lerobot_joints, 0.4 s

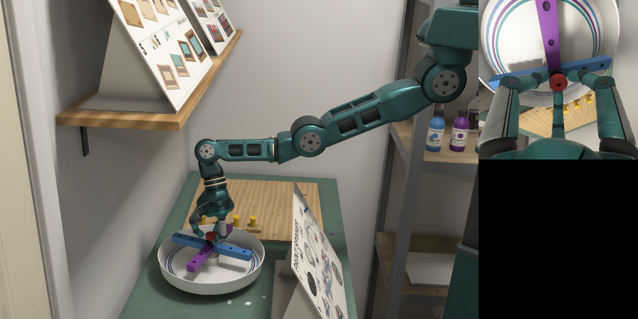R joints -38 57 30 23 -101 59, 508 357 127, 22 -7 -97, 92 -31 23, 36, tips 0 -26 152, 23 13 152, -23 13 152. Torso joints 781. Base. Camera -344 1258 869, 59 -71 -39, -76 -65 1
{"j1.pos": -38.4, "j2.pos": 56.7, "j3.pos": 30.3, "j4.pos": 22.6, "j5.pos": -101.0, "j6.pos": 58.8, "grip.pos": 25, "thumb_x.pos": 0.0, "thumb_y.pos": -26.5, "thumb_z.pos": 152.3, "index_x.pos": 23.0, "index_y.pos": 13.3, "index_z.pos": 151.8, "middle_x.pos": -22.9, "middle_y.pos": 13.2, "middle_z.pos": 152.2, "t1.pos": 780.5, "forward.pos": 0.0, "left.pos": 0.0, "turn_left.pos": 0.0}

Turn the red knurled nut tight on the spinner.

{"j1.pos": -39.4, "j2.pos": 56.9, "j3.pos": 30.0, "j4.pos": 5.8, "j5.pos": -111.0, "j6.pos": 13.4, "grip.pos": 24, "thumb_x.pos": 0.0, "thumb_y.pos": -26.2, "thumb_z.pos": 152.3, "index_x.pos": 23.1, "index_y.pos": 13.4, "index_z.pos": 151.8, "middle_x.pos": -22.4, "middle_y.pos": 13.3, "middle_z.pos": 152.1, "t1.pos": 780.5, "forward.pos": 0.0, "left.pos": 0.0, "turn_left.pos": 0.0}
